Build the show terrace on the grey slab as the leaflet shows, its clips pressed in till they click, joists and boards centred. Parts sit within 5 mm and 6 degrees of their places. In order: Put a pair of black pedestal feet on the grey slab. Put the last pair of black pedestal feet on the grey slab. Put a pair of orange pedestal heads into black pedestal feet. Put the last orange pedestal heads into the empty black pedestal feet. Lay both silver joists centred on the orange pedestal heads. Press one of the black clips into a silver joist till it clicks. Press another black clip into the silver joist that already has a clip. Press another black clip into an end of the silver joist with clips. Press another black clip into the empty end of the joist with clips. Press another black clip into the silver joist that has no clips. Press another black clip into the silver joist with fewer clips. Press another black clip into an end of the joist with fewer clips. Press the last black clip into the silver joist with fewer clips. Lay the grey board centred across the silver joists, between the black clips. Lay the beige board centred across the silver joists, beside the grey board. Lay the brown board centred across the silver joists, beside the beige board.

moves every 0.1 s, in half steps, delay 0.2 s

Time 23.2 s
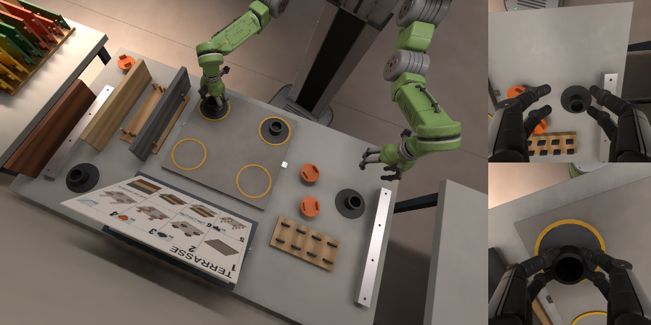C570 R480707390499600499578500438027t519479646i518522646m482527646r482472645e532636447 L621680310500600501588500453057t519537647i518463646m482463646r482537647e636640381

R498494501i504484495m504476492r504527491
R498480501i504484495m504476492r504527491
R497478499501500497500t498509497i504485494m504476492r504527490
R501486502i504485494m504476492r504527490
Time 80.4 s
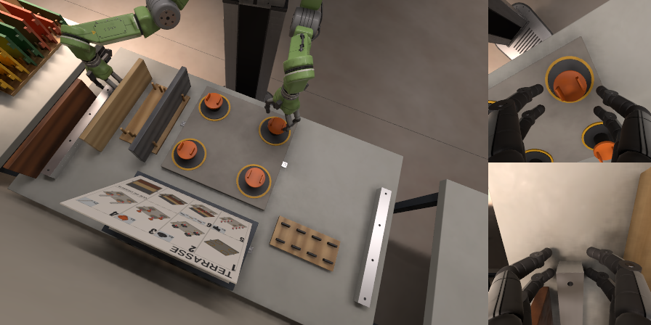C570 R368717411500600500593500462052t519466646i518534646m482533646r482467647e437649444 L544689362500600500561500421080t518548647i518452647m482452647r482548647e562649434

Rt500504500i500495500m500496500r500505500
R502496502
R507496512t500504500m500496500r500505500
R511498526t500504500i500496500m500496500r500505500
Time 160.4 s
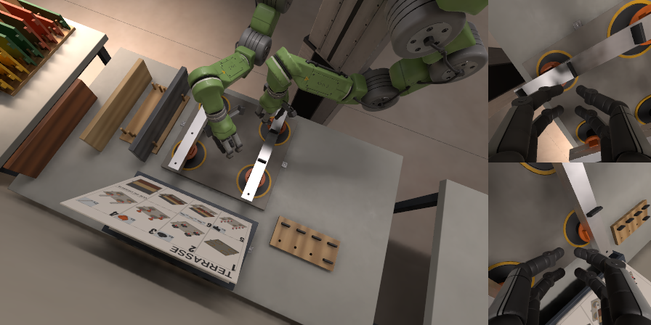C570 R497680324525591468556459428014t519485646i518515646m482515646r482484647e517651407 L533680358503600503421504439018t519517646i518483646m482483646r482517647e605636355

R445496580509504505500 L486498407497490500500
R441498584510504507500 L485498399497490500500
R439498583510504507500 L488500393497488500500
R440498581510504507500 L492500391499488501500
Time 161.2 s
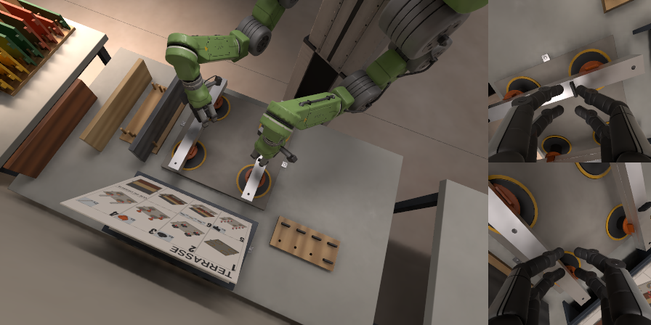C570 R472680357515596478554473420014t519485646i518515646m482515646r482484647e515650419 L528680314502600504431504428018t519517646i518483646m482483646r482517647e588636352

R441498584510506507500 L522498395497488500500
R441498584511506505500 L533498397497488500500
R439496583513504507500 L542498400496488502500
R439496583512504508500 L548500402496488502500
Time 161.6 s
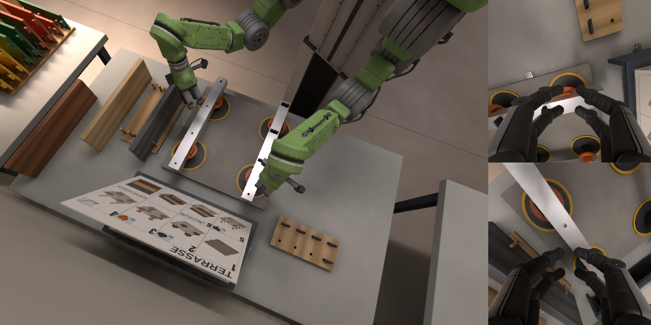C570 R460679373510598483552480417014t519485646i518515646m482515646r482484647e514647422 L531680294501600504437504423018t519517646i518483646m482483646r482517647e582636345

R441496584510504507500 L555500406496488499500
R439498585510504507500 L562498413496488499500
R439498583513504507500 L568498416497488500500
R442496580513504507500 L574502421497488500500
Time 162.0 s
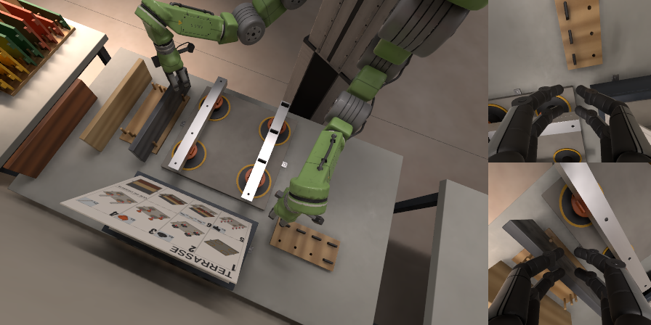C570 R447679391506599490550488414014t519485646i518515646m482515646r482484647e510643424 L541680272500600503444502417018t519517646i518483646m482483646r482517647e579636335

R446496575510506507500 L577506424497488500500
R457498561509504505500 L578512428497488500500
R470498543 L581518431497490500500
R485498522503500503500 L580530435496490499500
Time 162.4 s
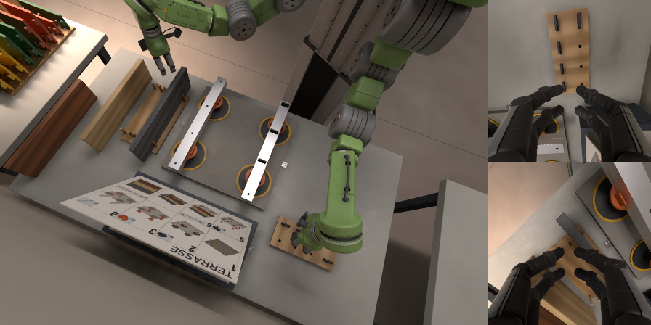C570 R432679410501600498547498412014t519485646i518515646m482515646r482484647e502641427 L558681253500600502452501412018t519517646i518483646m482483646r482517647e582636322

L576546439497490497500
L562562451499492499500
L548572463497494500500
L529566481
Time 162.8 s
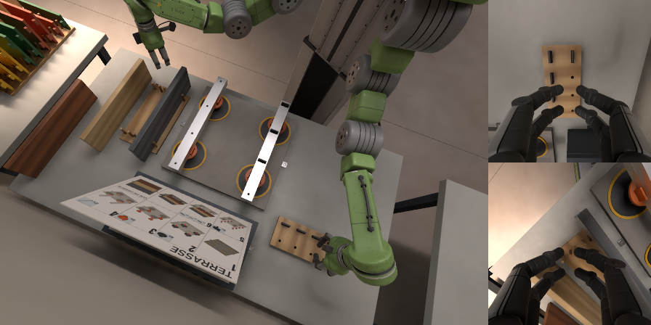C570 R429679414500600500547500412014t519485646i518515646m482515646r482484647e501641428 L572687240500600501458501409018t519517646i518483646m482483646r482517647e585637314

L511550494
Re499498499 L503526500e500522503
L500508503
L500500503
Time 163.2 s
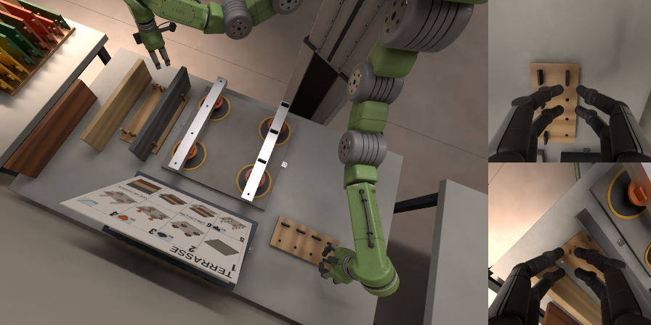C570 R429678414500600500547500412014t519485646i518515646m482515646r482484647e501641427 L580702234500600501461501408018t519517646i518483646m482483646r482517647e588642311

hold
hold
hold
hold
hold
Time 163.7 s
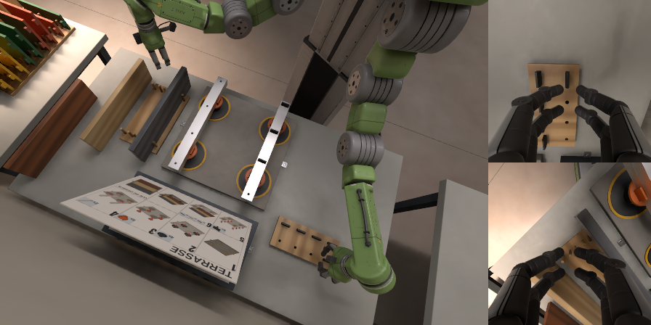C570 R429679414500600500547500412014t519485646i518515646m482515646r482484647e501641427 L580702234500600500461500408018t519517646i518483646m482483646r482517647e587643311

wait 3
L506522505
L509546508500498500500
L507550507
L503540503
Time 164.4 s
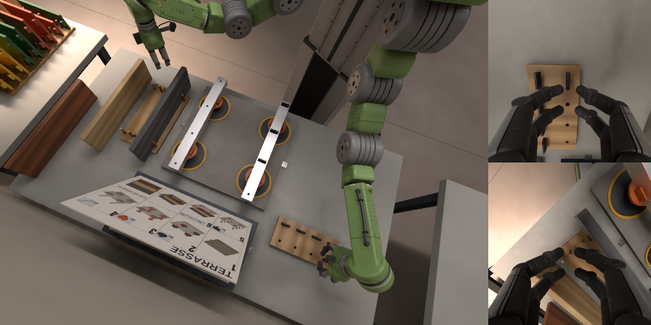C570 R429679414500600500547500412014t519485646i518515646m482515646r482484647e501641427 L580706235500600500461500408018t519517646i518483646m482483646r482517647e588644311

L500524503
hold
hold
hold
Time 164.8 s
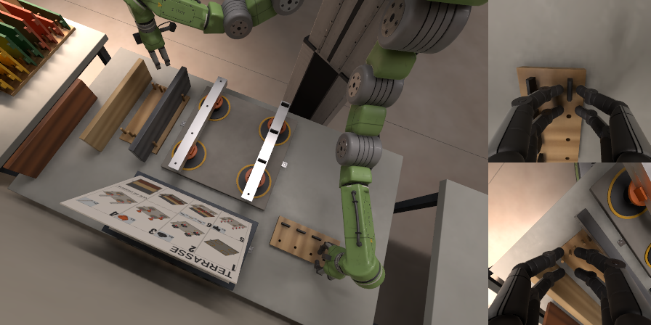C570 R429679414500600500547500412014t519485646i518515646m482515646r482484647e501641427 L581713235500600500462500408018t519517646i518483646m482483646r482517647e588646312

Rt500505500i500496500m500496500r500506499 Lt500496500i500504500m500505500r500495500
hold
Rt500505500i500496500m500495500r500506500 Lt500496500i500504500r500495500
Rt500505500i500496500m500495500r500504500 Lt500496500i500505500m500505500r500495500
Rt500505500i500496500m500495500r500504500 Lt500496500m500505500r500495500
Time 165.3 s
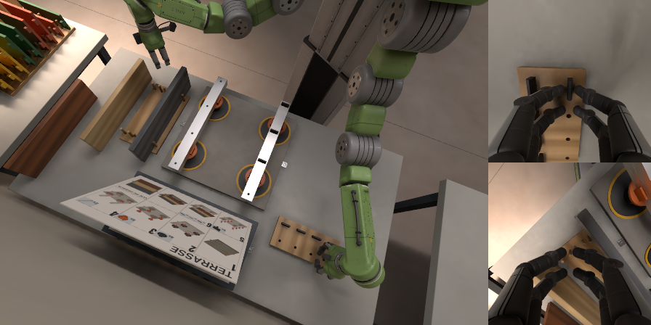C570 R429679414500600500547500412006t519490646i518511646m482511646r482490646e501641427 L581713235500600500462500408011t519513646i518486646m482488646r482512647e588646312

Rt500505500i500496500m500495500r500505500 Lt500496500i500505500m500505500r500495500
Ri500496500m500496500 Lt500501500i500500499m500505500r500495500
Rt500502499i500497499m500496499r500504499 Lt500496498i500507497m500506497r500494497
Rt500511495i500484493m500483492r500516492 Lt500485493i500521489m500519489r500480489
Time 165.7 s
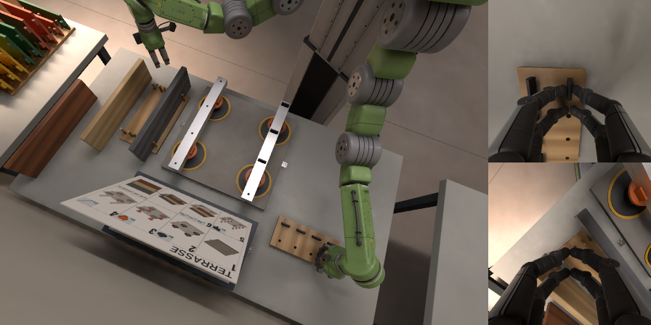C570 R429679414500600500547500412000t519494647i518508647m482507647r482493647e501641427 L581713235500600500462500408006t519510647i518489647m482492647r482508647e588646312

Rt500506497i500492496m500491496r500508496 Lt500476487i500533481m500531479r500469479
Rt500504499i500495498m500494498r500506498 Lt500474485i500535477m500533477r500467476
hold
Rt500503498i500495498m500495497r500505497
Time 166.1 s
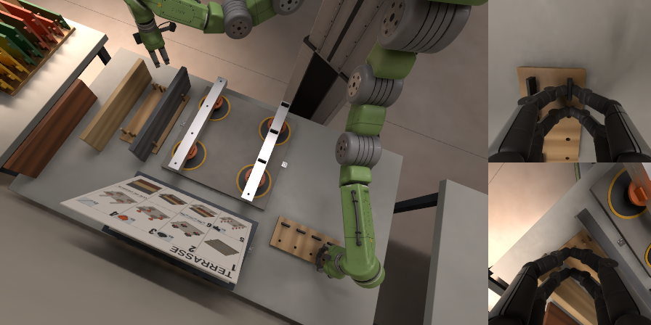C570 R429679414500600500547500412000t519495646i518507646m482506647r482494647e501641427 L581713235500600500462500408002t519509646i518491646m482495645r482505645e588646312

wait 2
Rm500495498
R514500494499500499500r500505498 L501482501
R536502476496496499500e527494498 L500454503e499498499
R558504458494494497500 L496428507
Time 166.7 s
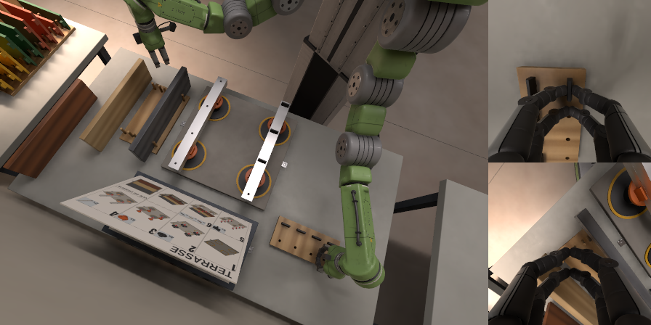C570 R429679414500600500547500412000t519495646i518507646m482506646r482494646e501641427 L581713235500600500462500408002t519508646i518491646m482495645r482505645e588646312

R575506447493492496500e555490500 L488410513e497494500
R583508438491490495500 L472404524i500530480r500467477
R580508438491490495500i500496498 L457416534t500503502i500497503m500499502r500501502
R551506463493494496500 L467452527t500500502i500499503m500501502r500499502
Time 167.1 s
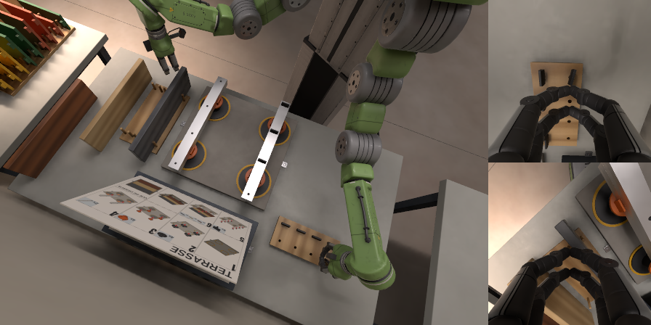C570 R441680405502600497550496414000t519495646i518507646m482506646r482494646e511640427 L579699237500600500462500408000t519505644i518495644m482495645r482505645e587645313

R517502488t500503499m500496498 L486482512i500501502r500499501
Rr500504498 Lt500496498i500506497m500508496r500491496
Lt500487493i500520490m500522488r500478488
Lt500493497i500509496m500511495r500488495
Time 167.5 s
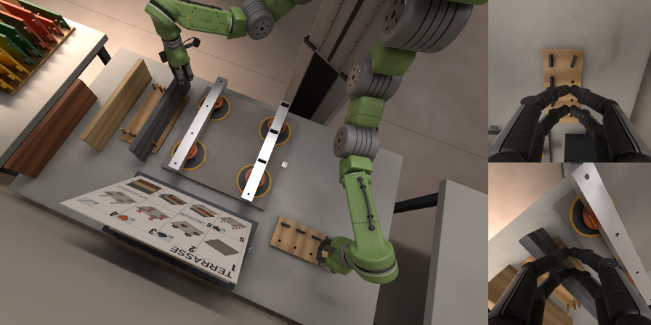C570 R452681396504600493554491416000t519495646i518507646m482506646r482494646e518641428 L573688241500600500462500408000t519507647i518493647m482493648r482507648e585643316

Lt500497500i500504499m500506498r500493498
L503500503500492500500t500500499i500501499m500503498r500497498
L504502501500482500500t500505500i500495500m500496499r500504499
L504502498500474500500t500510499i500490500m500490499r500511499
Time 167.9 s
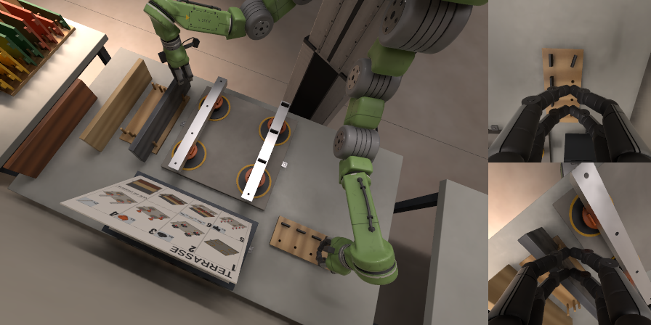C570 R452681396505600492554491416000t519495646i518507646m482506646r482494646e518641428 L573688241500600500462500408000t519506647i518494646m482494647r482506647e585643315

L506504497500468500500t500510500i500489501m500489500r500511500
R501500501 L508504497500464500500
Rt500502498i500496498 L508504497500462500500
L507506498499462499500i500499500r500501500
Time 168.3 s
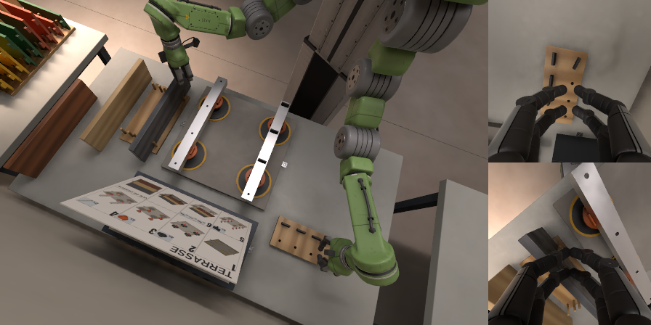C570 R452681396505600492554491416000t519495646i518507646m482506646r482494646e518641428 L574689240500600501483501402016t519517646i518485647m482485646r482515647e586642315

L507504498499464499500t500499500m500501500
Ri500497499 L507504498500464500500m500501500
L508504497499462501500
L508504497499462501500
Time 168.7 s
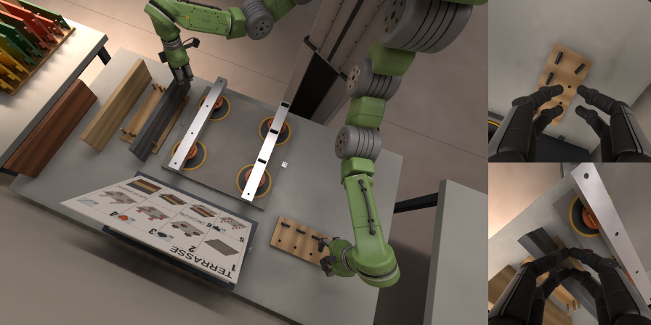C570 R452681396505600492554491416000t519494646i518507646m482506646r482494646e518641428 L576691240500600500511500401019t519517646i518483647m482483646r482517647e586641314

Rm500497498 L508504497500464500500
L507504498500464500500
Rr500503498 L507504498500462500500
L507506498500462500500
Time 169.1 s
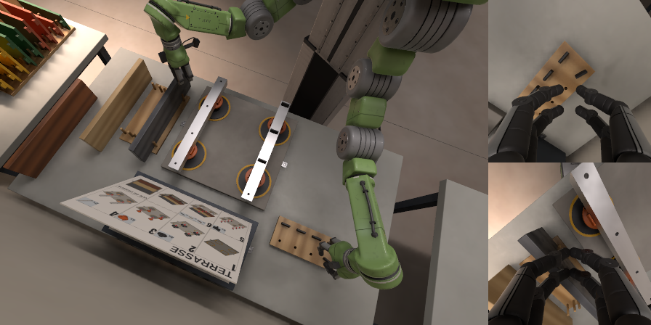C570 R452681396505600492554491416000t519494646i518507646m482506646r482494646e518641428 L577692238500600500535500406018t519517646i518483647m482483646r482517647e587641314

L508504497500464500500
L508504497500464500500
L508504497499462499500
L508504497499464499500
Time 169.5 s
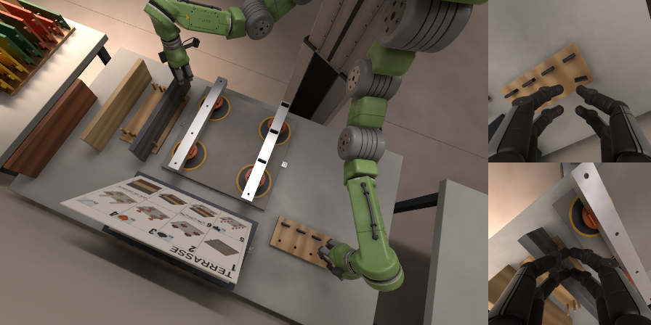C570 R452681396505600492554491416000t519494646i518507646m482507646r482494646e518641428 L579693237500600501563501422018t519517646i518483647m482483646r482517647e587640313

L507506498500464500500
L507504498500462500500
L507504498500462500500
L507504498500464500500
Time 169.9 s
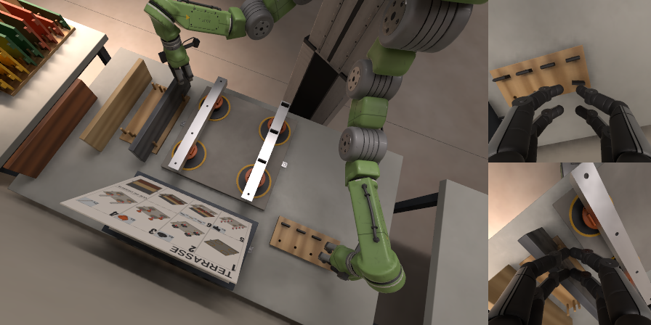C570 R452681396505600492554491416000t519494646i518507646m482507646r482494646e518641428 L580695236500600500582500443018t519517646i518483647m482483646r482517647e588639313

L507504498500464500500
L507504498499464501500
L508504497499462501500
L508504497500462500500
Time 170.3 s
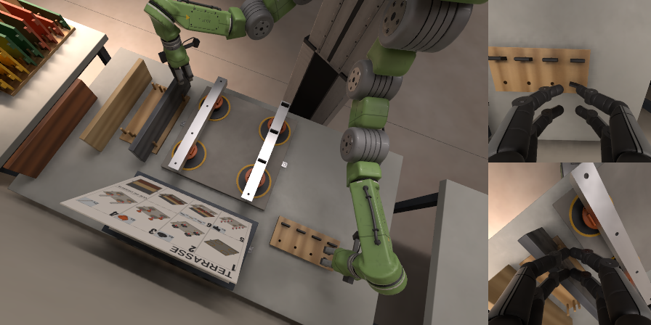C570 R452681396505600492554491416000t519494646i518507646m482507646r482494646e518641428 L582696235500600501594500465018t519517646i518483647m482483646r482517647e588638312

L507504496500464500500
L506506497499464499500
L507504498499464499500
L507504498500464500500
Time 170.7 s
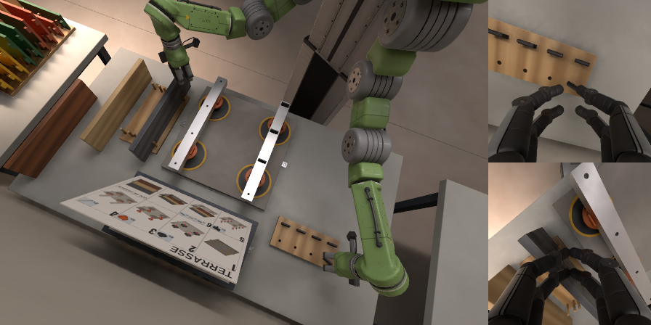C570 R452681396505600492554491416000t519494646i518507646m482507646r482494646e518641428 L583698234500600500600500496018t519517646i518483647m482483646r482517647e589638311

L508504497500462500500e503502494
L507504498500462500500
L507504498500464500500
L508504497500464500500
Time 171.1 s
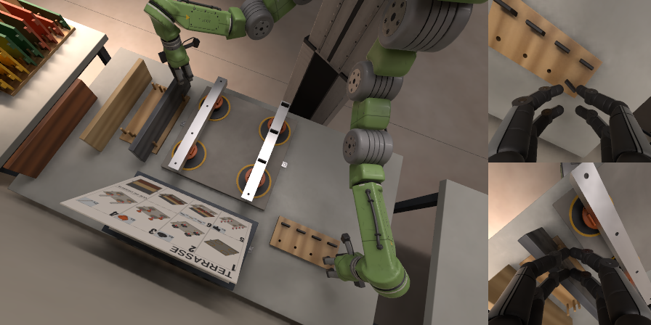C570 R452681396505600492554491416000t519494646i518507646m482507646r482494646e518641428 L585699233500600500598500521018t519517646i518483647m482483646r482517647e589637310

L508506497500464500500
Rr500504499 L507504498500462500500
L507502498497462500500
L507504498499464499500
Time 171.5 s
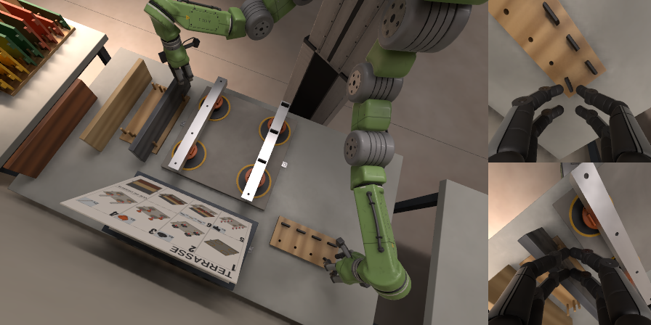C570 R452681396505600492554491416000t519494646i518507646m482507646r482494646e518641428 L586701232500600501588500547018t519517646i518483647m482483646r482517647e590637309

L507506498500466500500
L506502497500472500500
L506502500500480500500
L503500503500488500500
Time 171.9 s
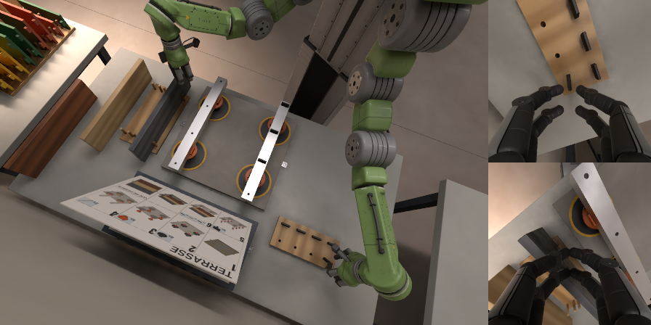C570 R452681396505600492554491416000t519494646i518507646m482507646r482494646e518641428 L588702231500600500570500572018t519517646i518483647m482483646r482517647e590636308

L500498503
hold
hold
hold
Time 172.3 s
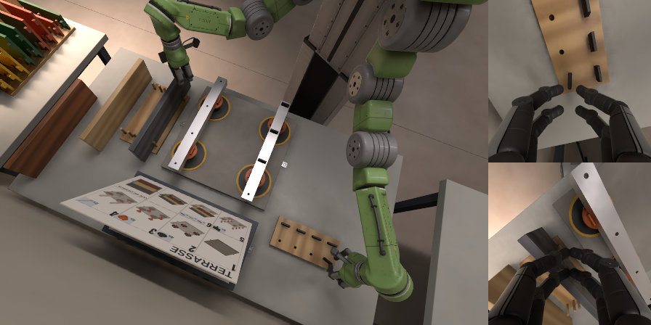C570 R452681396505600492554491416000t519494646i518507646m482507646r482494646e518641428 L588702231500600500564500577018t519517646i518483647m482483646r482517647e591636308

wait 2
L501524501499498501500
L501548501
L500552503
L500542503
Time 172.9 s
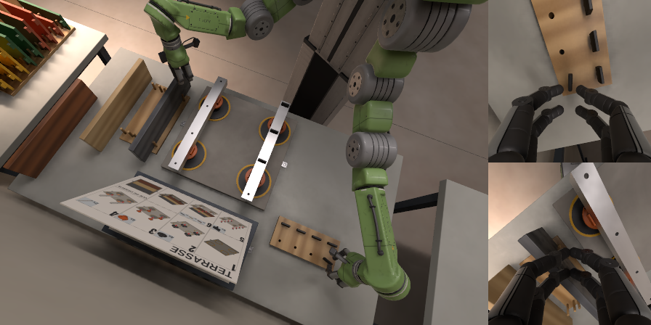C570 R452681396505600492554491416000t519494646i518507646m482507646r482494646e518641428 L588708231499600500564500577018t519517646i518483647m482483646r482517647e591637307

L502524504499500499500
L501504501
hold
hold
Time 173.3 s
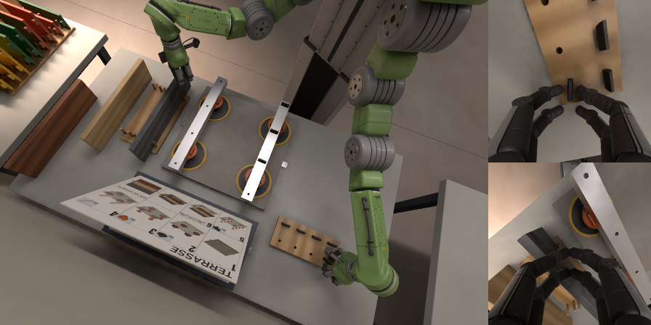C570 R452681396505600492554491416000t519494646i518507646m482507646r482494646e518641428 L588714231500600500564500577018t519517646i518483647m482483646r482517647e591639307

hold
Rr500503498 Lt500498500i500503500m500502500r500497500
Lt500496500i500505500m500505500r500495500
Li500505500r500495500
Rr500503499 Lt500496500i500506500m500505500r500495500
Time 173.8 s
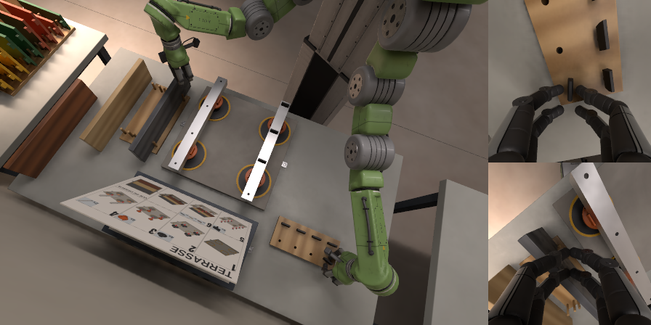C570 R452681396505600492554491416000t519494646i518507646m482507646r482494646e518641428 L588714231500600500563500577016t519516646i518484647m482484646r482516647e591639307

Lt500496500i500506500m500505500r500495500
Lt500496501i500506500m500505500r500495500
Lt500501500i500501499m500505500r500494500
Lm500505500r500495500
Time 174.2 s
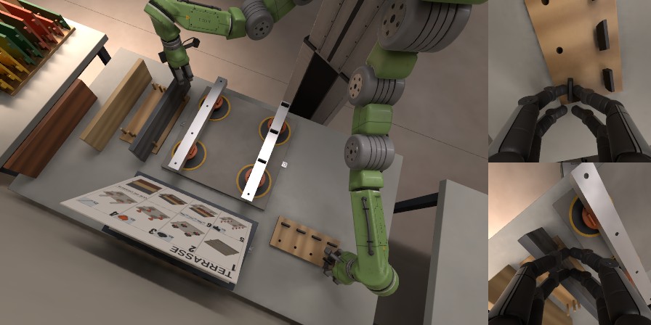C570 R452681396505600492554491416000t519494646i518507646m482507646r482493646e518641428 L588713231500600500563500577006t519511647i518490648m482491647r482509647e591639307

Lt500489495i500516493m500512494r500487494
Lt500478490i500529485m500525485r500475484
R503500500t500503499 L500492503t500472484i500538475m500534475r500466474
R522502485499496499500e514494502 L500468503r500467476e500496500
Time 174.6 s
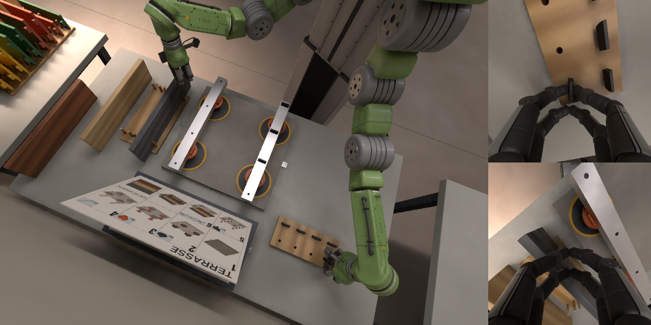C570 R452681396505600492554491416000t519494646i518507646m482507646r482493646e518641428 L588714231500600500563500577003t519511646i518491646m482494646r482506646e591639307

R546504469494490497500r500504499e528488505 L499440504500502500500t500474485e499498501
R565504457493486496500 L490416510500510500500m500532477
R577506446491484495500 L481406518500520500500
R580508441493482493500 L472414524500528500500
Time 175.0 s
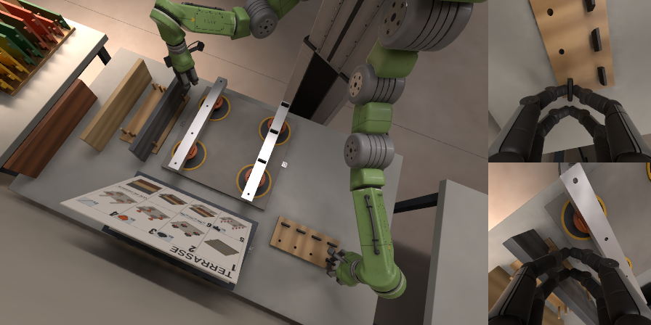C570 R459681391506599490558488419000t519494646i518507646m482507646r482494646e521640428 L588705231500600500565500576002t519509646i518492646m482495645r482504645e590638308

R580508441493482493500 L464434529501534501500
R581510439491482492500e520508508 L460452531503538500500
R583508438491482492500 L460464531503538500500
R583508438491482492500 L460472531501538501500
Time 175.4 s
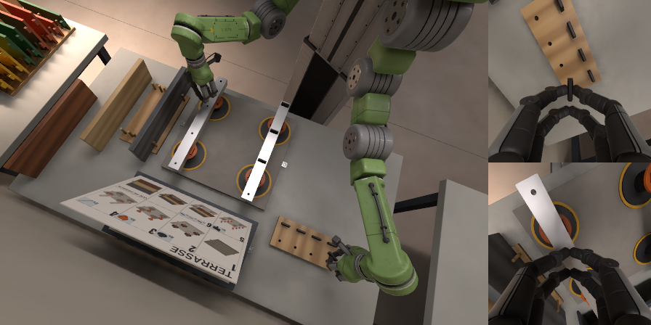C570 R478683376513598486568481430000t519494646i518507646m482507646r482494646e528643431 L580687237500600499582501557002t519509646i518492646m482495645r482504645e588635313

R581508439493482490500 L463478531500538500500
R581506439493482490500 L463482531500538500500
R581508439493484490500 L460484531501538501500
R580508438493484490500 L463488531503538500500
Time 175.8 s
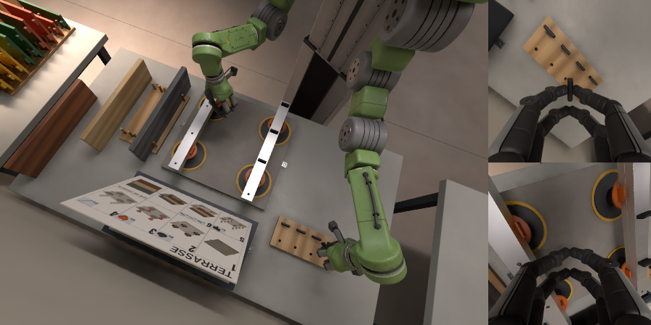C570 R494685363519597485575475439000t519494646i518507646m482507646r482494646e529645431 L573683242500600499594500535002t519509646i518492646m482495645r482504645e586634317

R581508436493482490500 L463490531500538500500
R581506436493482490500 L461492530500538500500
R581506439493482490500 L463494531501538501500
R577506441493484490500 L463496531501536501500
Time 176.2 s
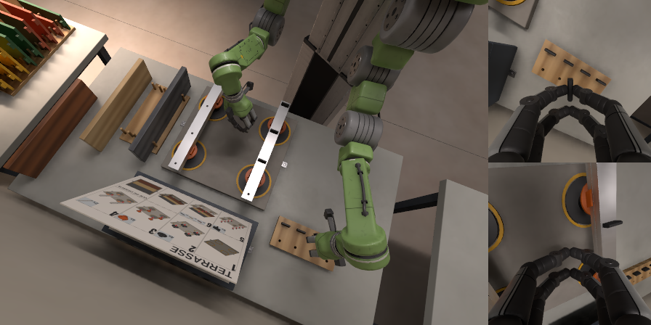C570 R515687348529594484581467452000t519494646i518507646m482507646r482494646e528649425 L563680249500600499600500503002t519509646i518492646m482495645r482504645e583635322

R573506445494484492500 L461498532500536500500
R557506457496488493500 L461498530500538500500
R539506470497492494500 L463498531500538500500
R519512485 L463498531500536500500
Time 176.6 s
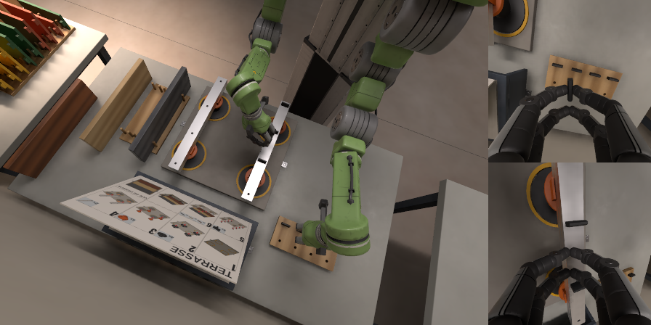C570 R529688337535592484584462462000t519494646i518507646m482507646r482494646e528650420 L556680255500600499598500478002t519509646i518492646m482495645r482504645e582636325

R506518497497498497500 L461500532500536500500
R499520504 L461500532500538500500
R495518506 L461498532501538501500
R496514504t500505498i500491496m500491496r500509496 L463498531501538501500
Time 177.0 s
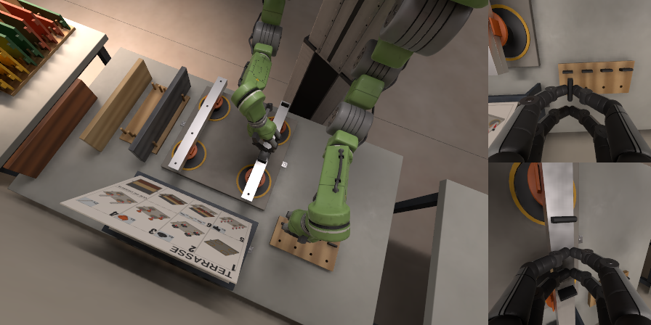C570 R533692334538591485584459465000t519494646i518507646m482507646r482494646e528651417 L547680261500600499588500452002t519509646i518492646m482495645r482504645e580637329

R497512506t500514492i500476486m500476486r500521487 L461500530500538500500
R499512504t500522486i500464475m500464475r500532477 L461502530500536500500
R500510503i500464475m500464475r500532477 L461502530500536500500
Rm500464476 L461500530500538500500
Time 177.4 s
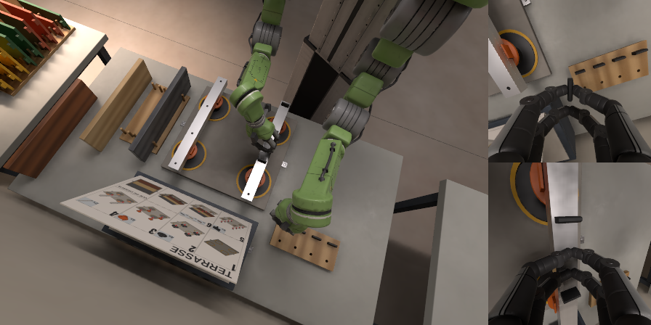C570 R532693334538591484584459465000t519498643i518508646m482507645r482497644e527651417 L539680267500600499570500429002t519509646i518492646m482495645r482504645e578638331

Ri500463476r500531479 L463500528501538501500
Rt500521488m500463476 L464500529501536501500
L463500531500536500500
Ri500463475 L461500530500538500500
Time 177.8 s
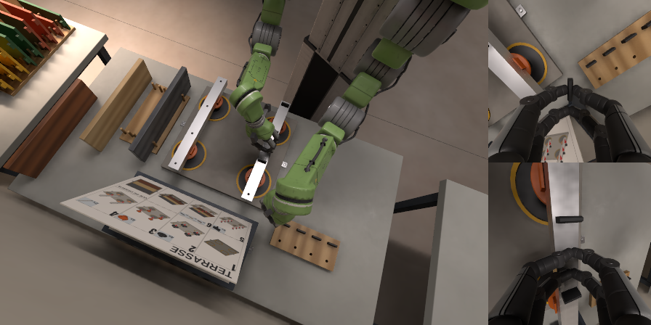C570 R532693334538591484584459465000t519499643i518508646m482507645r482498644e527651417 L529681274500600500544500410002t519509646i518492646m482495645r482504645e575639333

Rt500521487i500462475r500532478 L463500528501538501500
L463500528501536501500
Rm500462475 L461500530500536500500
L463500531500538500500
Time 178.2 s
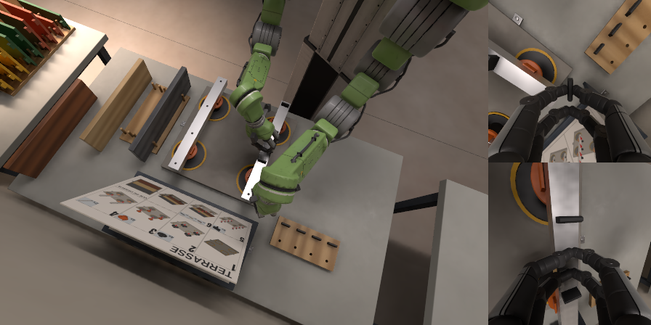C570 R532693334538591484584459465000t519500644i518509646m482507646r482498644e527651417 L521681281500600500517500402002t519509646i518492646m482495645r482504645e572640334

L464500529499538501500
L461500530499538501500
L461500530500536500500
L464498527501534501500
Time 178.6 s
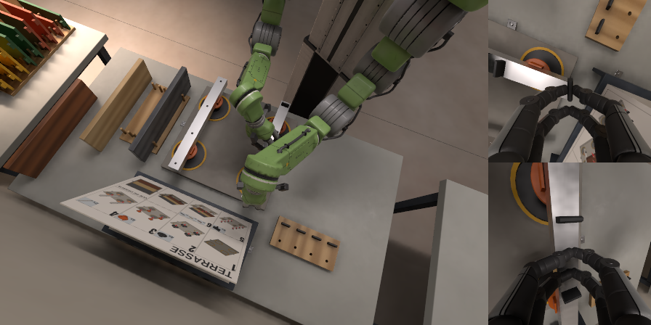C570 R532693334538591484584459465000t519500644i518509646m482507646r482498644e527651417 L512682287500600500489500401002t519509646i518492646m482495645r482504645e569640335

L468502525501534501500
L475504521500526500500
L484508515500516500500
hold
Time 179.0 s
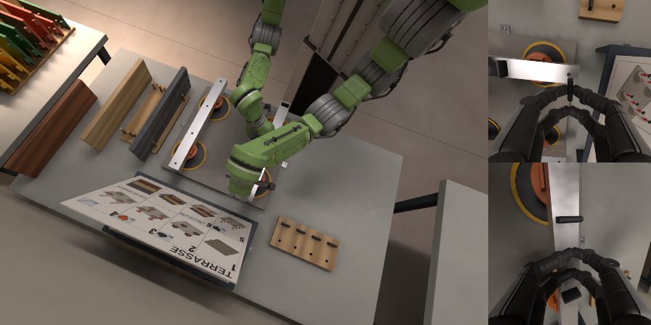C570 R532693334538591484584459465000t519500644i518509646m482507646r482498644e527651417 L505682292500600500465500406002t519509646i518492646m482495645r482504645e565641336

L500502503500502500500
L501500501
hold
hold
hold
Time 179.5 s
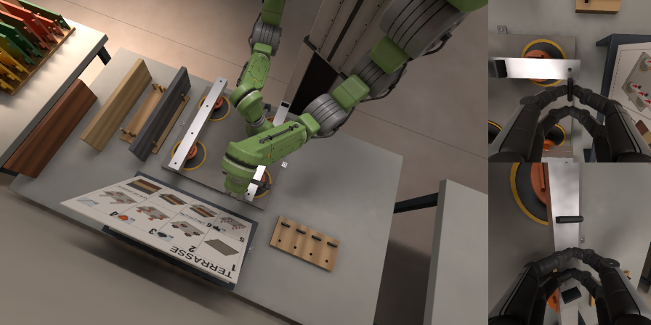C570 R532693334538591484584459465000t519500644i518509646m482507646r482498644e527651417 L504683293500600500462500407002t519509646i518492646m482495645r482504645e565641336

hold
L501500499
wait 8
L513506498499502501500
L523512496499504504500
